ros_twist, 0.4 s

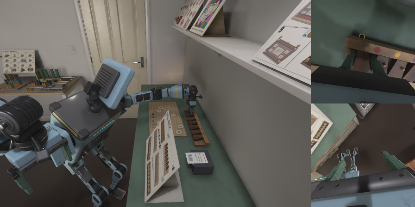R 376 -381 385, 0 0 -100, 0 -100 0, 110. L 523 676 36, -1 1 -100, 51 -86 -1, 47. Base. Camera 794 -489 793, -41 76 -51, 88 47 0

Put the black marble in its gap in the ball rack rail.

right_twist: {linear: {x: 0.000, y: 0.000, z: 0.000}, angular: {x: 0.00, y: 0.00, z: 0.00}}
right_gripper: {position: 0.110}
left_twist: {linear: {x: -0.017, y: -0.009, z: 0.106}, angular: {x: 0.00, y: 0.00, z: 0.00}}
left_gripper: {position: 0.047}
cmd_vel: {linear: {x: 0.000, y: 0.000}, angular: {z: 0.000}}
